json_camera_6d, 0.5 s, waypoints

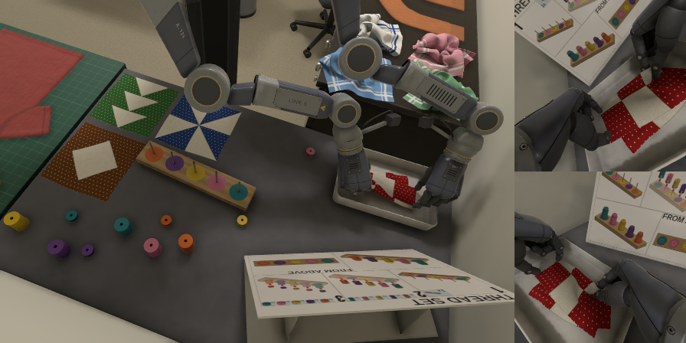R 284 39 826, 38 37 85, 0 92 -40, 0, tips 13 43 125, 20 53 126, 6 45 62, -11 44 55, -22 42 51. L 425 64 826, -10 48 87, 36 -80 48, 25, tips 15 -19 124, 15 -74 125, 6 -43 74, -10 -41 66, -21 -40 59. Base. Camera 740, 9 -49 -87
{"right": {"position": [0.284, 0.039, 0.826], "rotation": [0.925, -0.153, -0.349, 0.002, 0.918, -0.397], "gripper": 0.000, "thumb": [0.013, 0.043, 0.125], "index": [0.020, 0.053, 0.126], "middle": [0.006, 0.045, 0.062], "ring": [-0.011, 0.044, 0.055], "little": [-0.022, 0.042, 0.051]}, "left": {"position": [0.425, 0.064, 0.826], "rotation": [-0.929, -0.359, 0.087, 0.355, -0.803, 0.479], "gripper": 0.025, "thumb": [0.015, -0.019, 0.124], "index": [0.015, -0.074, 0.125], "middle": [0.006, -0.043, 0.074], "ring": [-0.010, -0.041, 0.066], "little": [-0.021, -0.040, 0.059]}, "base": [0.000, 0.000, 0.000]}

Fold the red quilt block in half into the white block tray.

{"right": {"position": [0.284, 0.039, 0.826], "rotation": [0.925, -0.153, -0.349, 0.002, 0.918, -0.397], "gripper": 0.000, "thumb": [0.016, 0.063, 0.118], "index": [0.019, 0.034, 0.118], "middle": [0.006, 0.045, 0.062], "ring": [-0.010, 0.043, 0.056], "little": [-0.022, 0.042, 0.051]}, "left": {"position": [0.425, 0.061, 0.838], "rotation": [-0.931, -0.352, 0.102, 0.356, -0.806, 0.473], "gripper": 0.021, "thumb": [0.015, -0.022, 0.124], "index": [0.015, -0.072, 0.125], "middle": [0.006, -0.043, 0.074], "ring": [-0.010, -0.040, 0.066], "little": [-0.021, -0.039, 0.060]}, "base": [0.000, 0.000, 0.000]}
